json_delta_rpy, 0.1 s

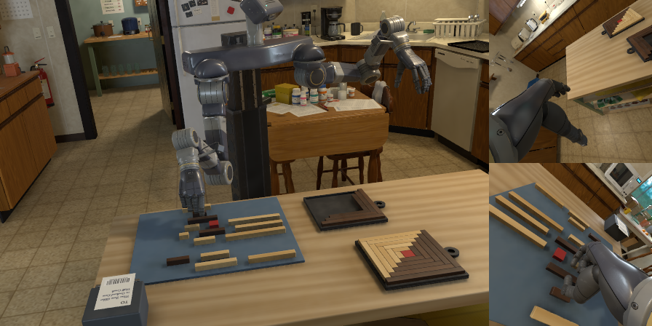R 434 -415 40, 1 4 -100, 95 -30 0, 11, tips 18 28 107, 18 65 108, 6 43 74, -10 40 66, -22 39 60. L 393 432 284, 0 0 -100, -100 0 0, 96, tips 15 12 123, 21 -106 124, 4 -106 125, -13 -107 122, -28 -104 102. Base. Camera 1614 -761 696, -85 36 -38, 42 90 -8

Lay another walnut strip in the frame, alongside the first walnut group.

{"right": {"position": {"x": 0.1, "y": 0.5, "z": -5.5}}}
